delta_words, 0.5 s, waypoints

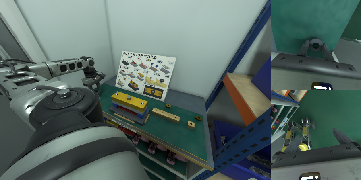R 294 198 -258, 0 100 0, 53 0 -85, 110. L -276 377 513, 0 100 0, -47 0 -88, 44. Base. Head 58 35. Camera 1251, 0 58 82, 100 0 0

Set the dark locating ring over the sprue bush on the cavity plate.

R right 0 L right 70 up 95 near 41 tipaway 0 close 10 E499500
